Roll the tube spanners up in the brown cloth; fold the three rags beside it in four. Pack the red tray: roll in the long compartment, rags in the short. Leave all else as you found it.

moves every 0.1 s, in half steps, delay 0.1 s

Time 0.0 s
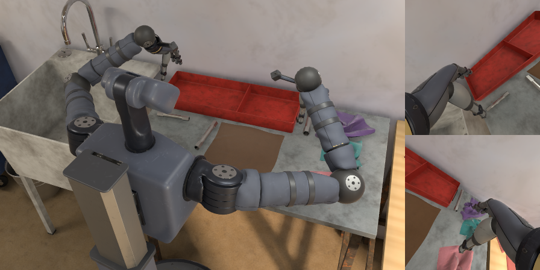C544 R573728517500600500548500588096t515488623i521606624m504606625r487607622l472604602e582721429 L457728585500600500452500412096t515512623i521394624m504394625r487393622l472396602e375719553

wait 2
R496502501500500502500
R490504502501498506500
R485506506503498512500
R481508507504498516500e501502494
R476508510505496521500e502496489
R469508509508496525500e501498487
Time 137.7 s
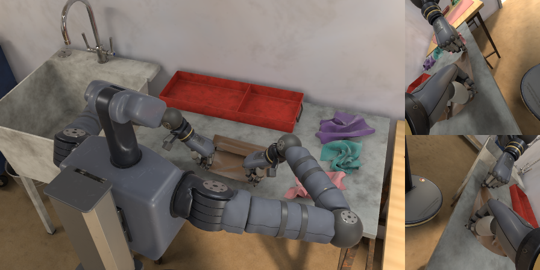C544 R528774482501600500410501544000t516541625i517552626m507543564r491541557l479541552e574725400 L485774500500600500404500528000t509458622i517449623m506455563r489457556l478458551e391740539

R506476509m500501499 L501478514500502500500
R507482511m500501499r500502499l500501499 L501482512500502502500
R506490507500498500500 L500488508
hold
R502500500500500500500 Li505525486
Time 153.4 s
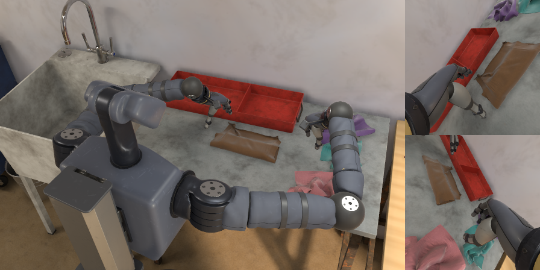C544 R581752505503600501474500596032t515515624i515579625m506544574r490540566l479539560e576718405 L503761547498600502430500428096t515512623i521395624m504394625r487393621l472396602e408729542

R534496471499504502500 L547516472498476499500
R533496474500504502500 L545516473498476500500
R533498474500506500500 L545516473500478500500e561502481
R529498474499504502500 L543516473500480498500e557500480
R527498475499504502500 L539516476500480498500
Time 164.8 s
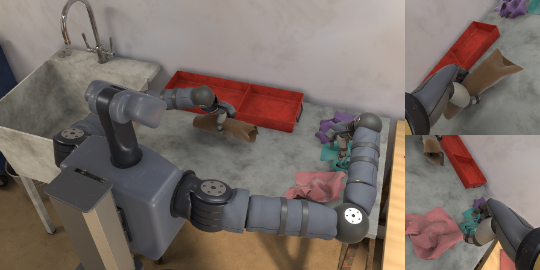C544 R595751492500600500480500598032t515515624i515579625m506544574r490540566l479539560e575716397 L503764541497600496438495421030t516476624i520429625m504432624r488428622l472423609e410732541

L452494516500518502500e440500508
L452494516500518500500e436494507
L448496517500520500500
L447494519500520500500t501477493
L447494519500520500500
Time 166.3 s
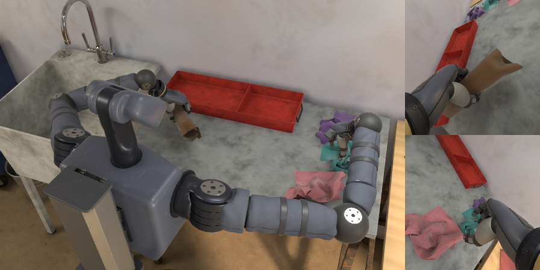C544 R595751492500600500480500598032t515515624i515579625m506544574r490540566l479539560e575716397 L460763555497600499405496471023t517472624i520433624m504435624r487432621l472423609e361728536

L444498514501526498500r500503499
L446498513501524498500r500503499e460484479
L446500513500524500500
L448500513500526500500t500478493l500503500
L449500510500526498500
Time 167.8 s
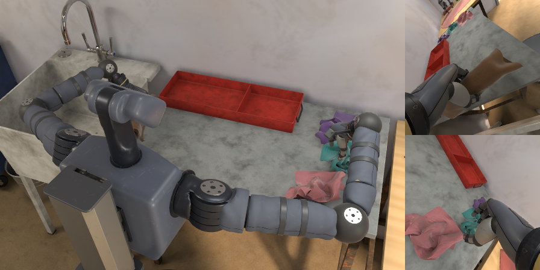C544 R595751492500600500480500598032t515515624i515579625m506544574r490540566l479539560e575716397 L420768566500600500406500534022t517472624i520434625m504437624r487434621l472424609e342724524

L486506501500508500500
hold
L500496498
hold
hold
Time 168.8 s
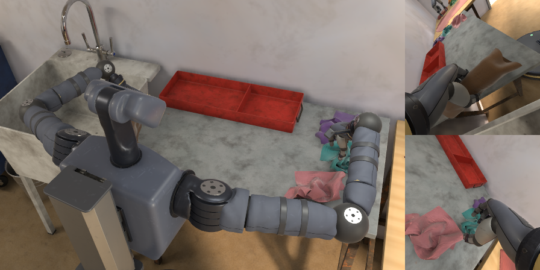C544 R595751492501600500480500598032t515515624i515579625m506544574r490540566l479539560e575716397 L418770567500600500408500539022t517472624i520434625m504437624r487434621l472424609e342724524

L503502497502500500500
L505508497502500501500
L507512496
L510512498503500503500
L511512495
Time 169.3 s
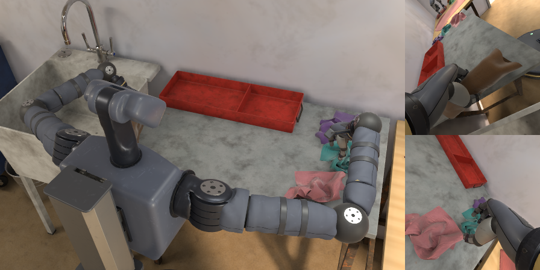C544 R595751492501600500480500598032t515515624i515579625m506544574r490540566l479539560e575716397 L419773566498600501408498539022t517472624i520434625m504437624r487434621l472424609e342725524

L513512493503500503500
L515512492503498503500i500511497
L518510491503500503500
L520508491501500506500t500477493e511498510
L520508491501500504500
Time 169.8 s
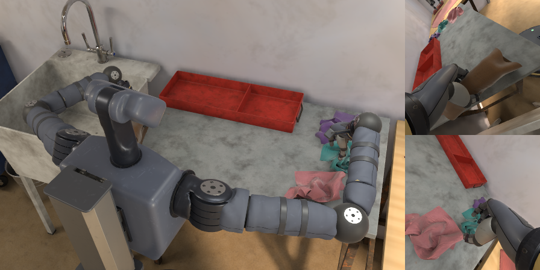C544 R595751492501600500480500598032t515515624i515579625m506544574r490540566l479539560e575716397 L423777564495600503408494539021t517472624i520435624m504438624r487434621l472424609e345726526

L520506491503500503500i500510498
L520506491m500501499
L520504491502500501500r500501500
L520504491
L518502491500500502500
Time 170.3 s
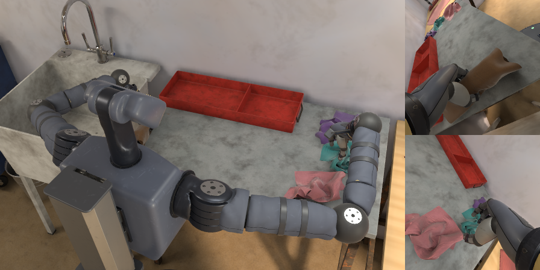C544 R595751492501600500480500598032t515515624i515579625m506544574r490540566l479539560e575716397 L428779562492600504408491538019t516471624i520435624m504438623r487435621l472424609e347728527

L518504491r500501500
L517504492
L513504495r500502500
L507504496
L503504497
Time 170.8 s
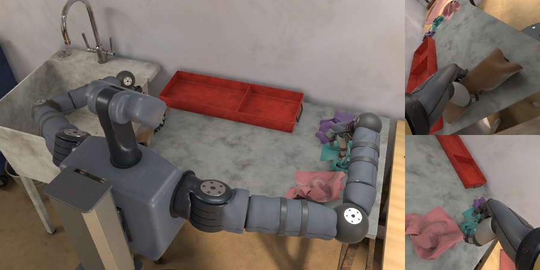C544 R595751492501600500480500598032t515515624i515579625m506544574r490540566l479539560e575716397 L432780561490599505408489538019t516471624i520435624m504438623r487435621l472424609e350729529

Lr500502500
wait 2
Lr501503499
hold
Ll500503500
hold
L500498500500500500500r500502500
hold
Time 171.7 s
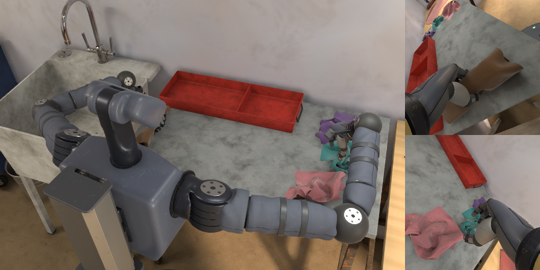C544 R595751492501600500480500598032t515515624i515579625m506544574r490540566l479539560e575716397 L433780560490599505408489538019t516471624i520436624m504438623r488437621l472425609e350729529

hold
Lr500502499
hold
L500496500
Ll500503500
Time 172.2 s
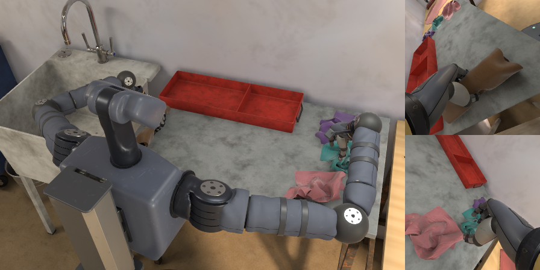C544 R595751492501600500480500598032t515515624i515579625m506544574r490540566l479539560e575716397 L433780560490599505408489538018t516470624i520436624m504438623r488437621l472426609e350729529

hold
hold
L500502498
L500506500500500498500
hold
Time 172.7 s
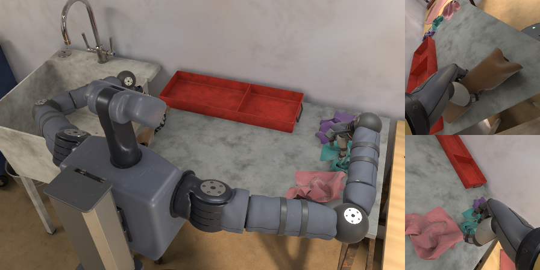C544 R595751492501600500480500598032t515515624i515579625m506544574r490540566l479539560e575716397 L433780560490599505408489538018t516470624i520436624m504438623r488438621l472426609e350729529

Lr500501500
L502504500500500498500t501481494i500508498
L502502500t501483495i500507499
L500500498498500499500t500488497i500505500m500499501r500499500
Lt499500500i500498501m500494502r500494500l500500501
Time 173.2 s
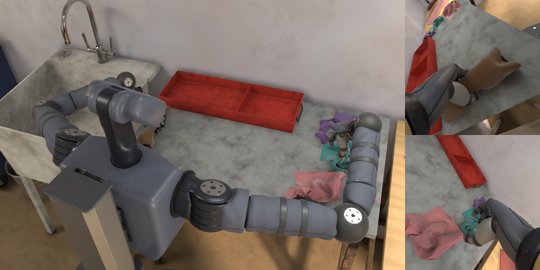C544 R595751492500600500480500598032t515515624i515579625m506544574r490540566l479539560e575716397 L433781560492600504408491538017t516469624i520436624m504438623r488438621l472427609e350729529

L500500500500500498500t499507501i500494501m500492502r500491501
Li501496500m500494501r500494501l500501500
L500498500500500498500t499511500i501492500m500493500r500493500l500496500
Lt499506499i501496500m500498500r500498500l500499500
L498500500498500499500t500510499i500490500m500493500r500493500l500492500
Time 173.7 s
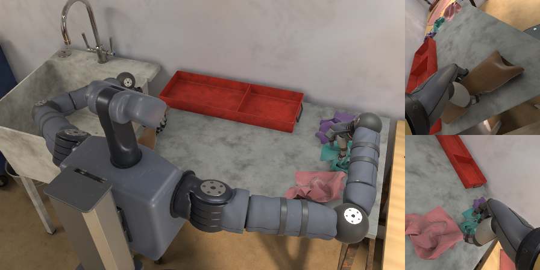C544 R595751492500600500480500598032t515515624i515579625m506544574r490540566l479539560e575716397 L433781560493600503408492538036t515479625i521427625m504429625r488428622l472425609e349730529

Lt500503500i500495500m500496500r500496500l500495499
L498500500500500498500t500506500i499490499m500492500r500492500l501490499
Lt500502500i500497500r500495500l501493499
L500500500500500498500t500505500i500496500m500493500r500493500l500494500
Li500500501r500496500l500499500
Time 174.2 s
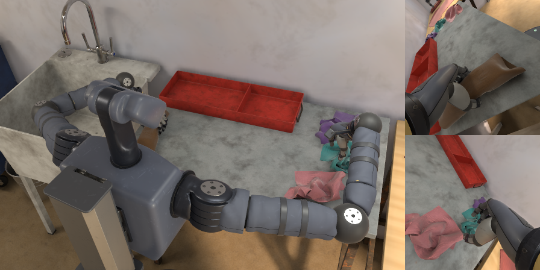C544 R595751492500600500480500598032t515515624i515579625m506544574r490540566l479539560e575716397 L433781560494600502408494538053t515486624i521417625m504420625r488420622l473414609e349730528

Lt500507500i500496500m500494500r500494500l500498501
L500500500500500498500t500504500i500498500m500497500r500497500
Lt500507500i500494500m500494500r500493500l500497500
Lt500503500i500497500m500497500r500497500l500498499
L498500500500500498500t500507500i500493500m500493500r500493500l499494498
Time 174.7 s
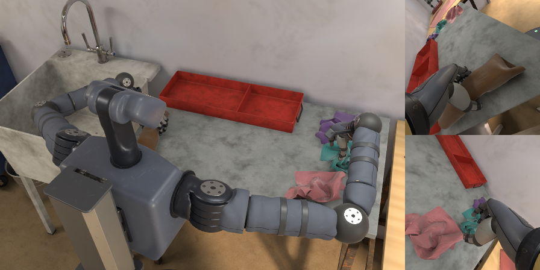C544 R595751492500600500480500598032t515515624i515579625m506544574r490540566l479539560e575716397 L433781560496600502408495538068t515494624i521412626m504412625r488411622l473410609e349730528

Lt500504500i500497500m500496500r500497500l499496498
Lt500507500i500493500m500493500r500493500l499493497
L500500500498500499500l500495498
hold
L500500500500500500500l500499500
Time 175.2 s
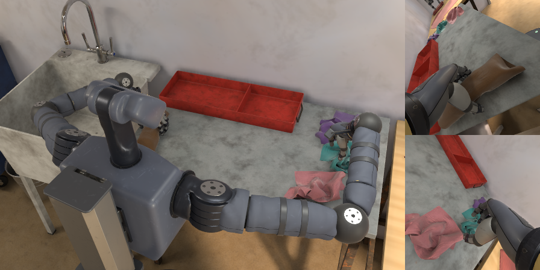C544 R595751492500600500480500598032t515515624i515579625m506544574r490540566l479539560e575716397 L433781561497600501408497538084t514503624i521404626m504404625r488403622l472403606e349730528

hold
hold
L500482498t501501500i500499500m500499500r500499500l500499500
L500464498500500498500t501502500i500498500m500498500r500498500l500498499
L500454500499500496500
L500454500499500496500i500499500m501498500r500498500
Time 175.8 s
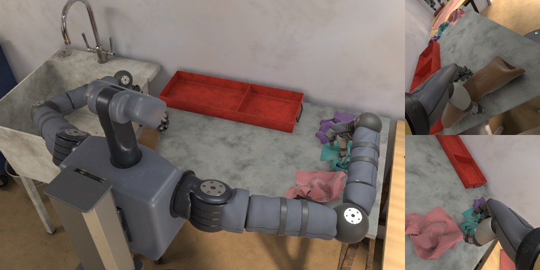C544 R595751492500600500480500598032t515515624i515579625m506544574r490540566l479539560e575716397 L433776560498600501408498538088t515505624i521402626m503402625r488402622l472402606e348728528

L502456500t500501500
L503460497500500498500m500499500
L507466496
L511472495500498500500
L521474493500496500500
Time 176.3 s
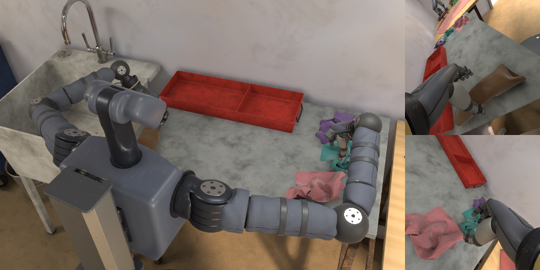C544 R595751492500600500480500598032t515515624i515579625m506544574r490540566l479539560e575716397 L434766560500600501408500538090t515506624i521401625m504401625r487400622l472401605e348726529

L529474491500494500500
L538476487500490500500
L545478483500488500500
L551480481500486500500e522494515
L555482480500484500500
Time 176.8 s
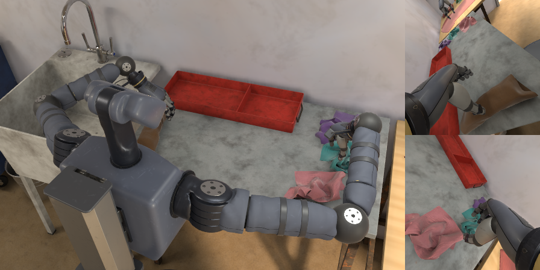C544 R595751492501600500480500598032t515515624i515579625m506544574r490540566l479539560e575716397 L442759557500600501405500531090t515506624i521401625m504401625r487400622l472401605e352726532

L559486480500484500500
L561490479500484500500
L563490479500484498500
L561494479500484498500
L555496480500484500500
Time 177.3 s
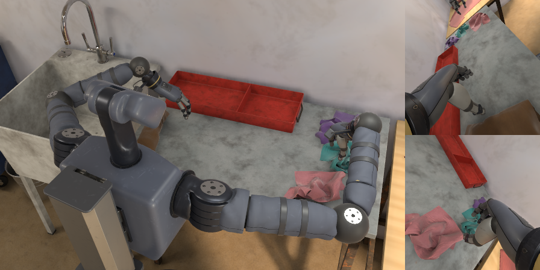C544 R595751492501600500480500598032t515515624i515579625m506544574r490540566l479539560e575716397 L460755550500600500401500515090t515506624i521401625m504401625r487400622l472401605e364726538

L547498482500486500500
L528498489
hold
L500500500
hold
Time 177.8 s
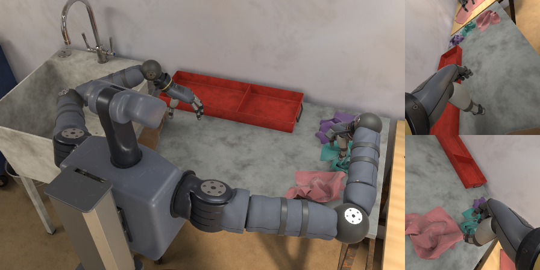C544 R595751492500600500480500598032t515515624i515579625m506544574r490540566l479539560e575716397 L469755547499600500400499507090t515506624i521401625m504401625r487400622l472401605e370726539

hold
hold
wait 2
L500502502
hold
L500500500
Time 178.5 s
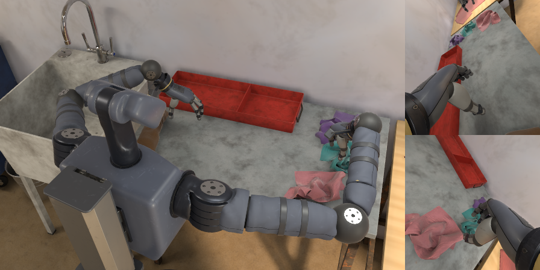C544 R595751492500600500480500598032t515515624i515579625m506544574r490540566l479539560e575716397 L469755548500600500400500507090t515506624i521401625m504401625r487400622l472401605e370726539

hold
Li499499500m500501500
Lt500501500i498498500m500514498r500507500l500501500
Lt500504499i496496499m501541483r500536492l502519505
Lt500505499i495495498m502551461r502555470l505548494
Lt500505499m502537455r503548453l506556467
Lm502515467r503524458l504536450
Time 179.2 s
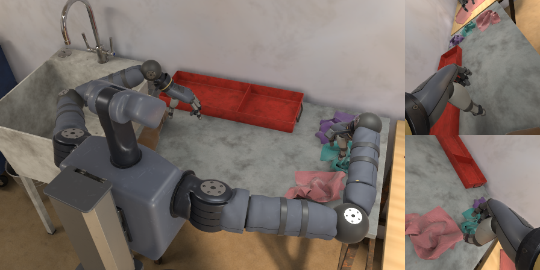C544 R595751492500600500480500598032t515515624i515579625m506544574r490540566l479539560e575716397 L469755548500600500400500507075t515509624i517397625m505441608r487437613l475425612e370726539

Li499499500l501509463
Lm500501495l500498483
Lr500500494l500499494
R498500500 Lr500499495
R499500502 B500500499
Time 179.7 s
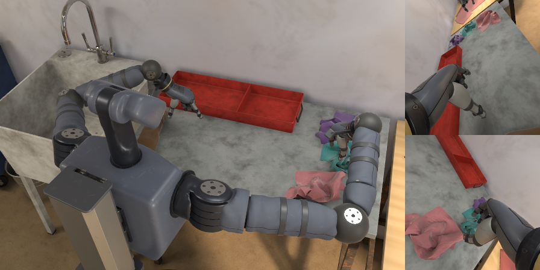C544 R595751492500600500480500598032t515515624i515579625m506544574r490540566l479539560e575716397 L469755548500600500400500507072t515512623i515394624m506456574r490461570l479461561e370726539

R497500505 L504500499 B500500496
R498500507 L506500499 B500500494
R498500507500498502500 L509500496500502500500 B500500491
R495500512 L509500496 B500500490
R494498516500498500500 L508500498500502500500 B500500488
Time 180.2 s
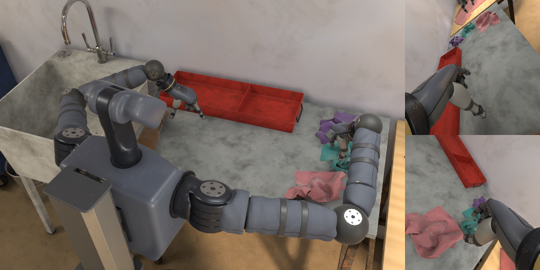C544 R596751491500600500482500598032t515515624i515579625m506544574r490540566l479539560e575717395 L473755546500600500401500510072t515512623i515394624m506456574r490460566l479461559e374727541

R491498521500496500500 L506500499 B500500486
R488500526500494500500 L508500498500502500500 B500500484
R486500528500494500500 L508498498 B500500483
R485500532500494500500 L505498497 B500500481
R482500537500494500500 L505500497502502500500 B500500480
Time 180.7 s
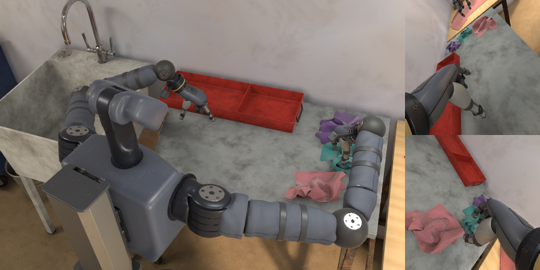C544 R597751488500600500483500599032t515515624i515579625m506544574r490540566l479539560e574718394 L482755543500600500401500517072t515512623i515394624m506456574r490460566l479461559e384727545

R481500540500494500500 L506500499 B500500479
R479500542500492500500 L504500499 B500500478
R480500546500492500500 L502500500e500494502 B500500478
R479500548500492500500 L501500498e502494501 B500500477
R477498549500490498500 L502498500e504496501 B500500477
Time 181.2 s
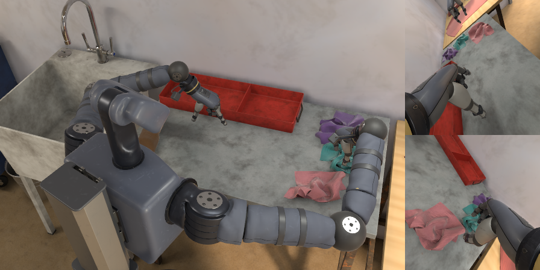C544 R598751487499600499484500599032t515515624i515579625m506544574r490540566l479539560e573719394 L494755538500600501404500526072t515512623i515394624m506456574r490460566l479461559e396726550

R477498549500490498500 B500500477
R479500548500492500500 B500500477
R477500551500492500500 B500500477
R477500549502492500500 B500500477
R479500548502492500500e500496543 B500500478
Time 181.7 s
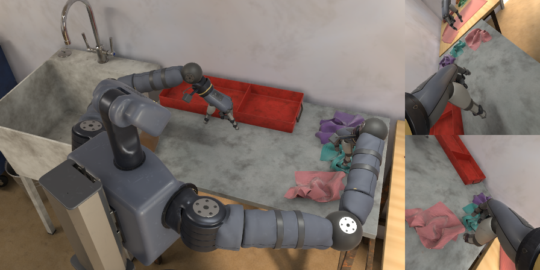C544 R598751486500600499484501599032t515515624i515579625m506544574r490540566l479539560e571720394 L504755533500600501406500535072t515512623i515394624m506456574r490460566l479461559e408726553

R479500548500490500500e499494546 L498500500 B500500479
R479500548500490500500e499494548 L496500501 B500500481
R478500546500492500500 L495500503 B500500482
R480498544500494500500 L495500503 B500500483
R483498539500494500500 L495500503 B500500485
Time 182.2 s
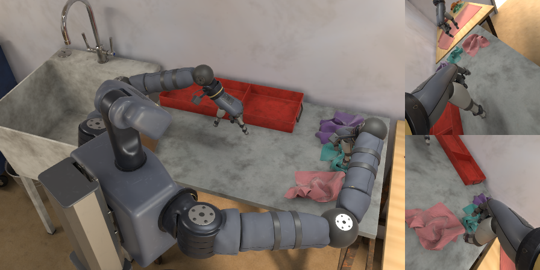C544 R597751487500600499484501599032t515515624i515579625m506544574r490540566l479539560e568719396 L512755528500600501409500542072t515512623i515394624m506456574r490460566l479461559e417726555

R484500535500492500500 L495500503500498500500 B500500487
R483500533502494500500 L495500503 B500500488
R485498530502496500500 L495500503498498500500 B500500490
R488500526500496500500 L495500503 B500500493
R491500521500496500500 L493500504500498500500 B500500495
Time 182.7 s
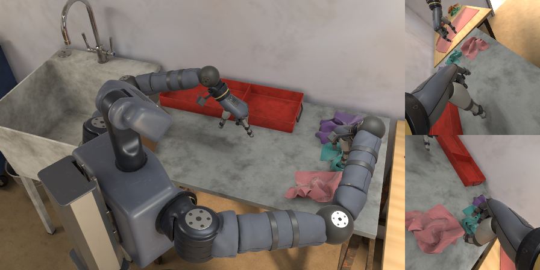C544 R597751489500600500483500599032t515515624i515579625m506544574r490540566l479539560e567719398 L515755525500600500411500545072t515512623i515394624m506456574r490460566l479461559e420726555

R492500516500496500500 L491500506 B500500497
R493500512 L493498506500498500500
R496500509500498500500 L495498503500498500500
R498500507 L495500503
R497498505 L497500503
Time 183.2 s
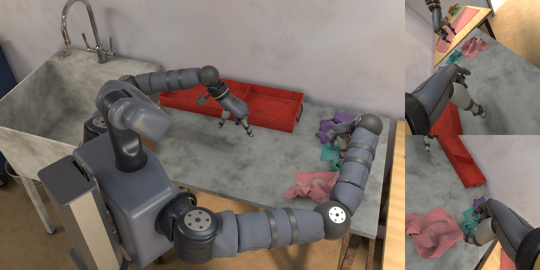C544 R595751492500600500481500598032t515515624i515579625m506544574r490540566l479539560e566719402 L515755526500600500410500544072t515512623i515394624m506456574r490460566l479461559e419726556

hold
R500500500
hold
hold
R498500499500502500500i500499500 L503500497t500499500i500501500
R484500494500510500500 L520500489500504500500t500497501i500503501
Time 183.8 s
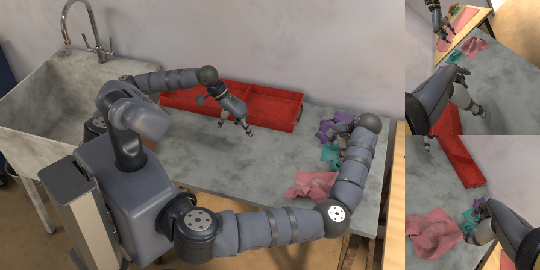C544 R595751492500600500481500598032t515515624i515579625m506544574r490540566l479539560e566719402 L514755526500600500410500544071t515512623i515395624m506456574r490460566l479461559e419726556

R470500485500520500500t501501500 L538500480500510500500t500487503i500513503m500500498r500500498l500500498
R462502480498526500500t500506500i500496500r500500499l500500499 L551502473500512500500t500495501i500505501m501500500r500500499l501500500
R458504479498528500500t500502500i500497500r499500500l500501500 L556504470500512500500t500496500i500505500m500500501r499500500l500500501
R454504480500528500500t500505500i500495500r500500499 L559506471500514500500t500499499i500501499m500500501r500500501
R452506479500528500500t500501500i500499500r500500501l500500501 L559508471502514500500t500499500i500502500
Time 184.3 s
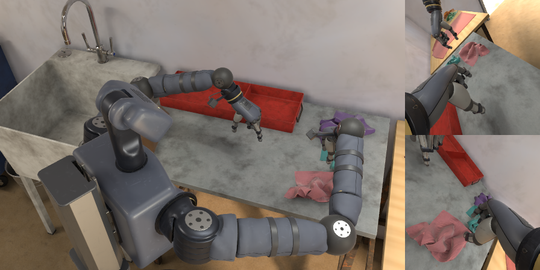C544 R586752488500600499502501600027t515518624i515576625m506544574r490540566l479539559e567720391 L526756520499600500415500552059t515504625i515404625m506457574r490460566l479461559e431727554

R454508478498530500500t500504500i500496500r500500499l500499500 L560510469502514500500t500490501i500510501m500500498r500500499l500500499
R456510480498530500500t500501500i500499500r500500501 L562512466500514500500t500493500i500505500m499500500r500499500l501500500
R456512482500528500500t500503500i500496500r500500499 L562514468500512500500t500490500m500500501r500500501
R456516482500526502500t500501500i500499500r500500501e499498478 L560516469500512498500t500492499i500505499m500500501r500500501
R461518483499524502500t500504499i500496499r500500499 L556518470500512498500t500498500i500501500
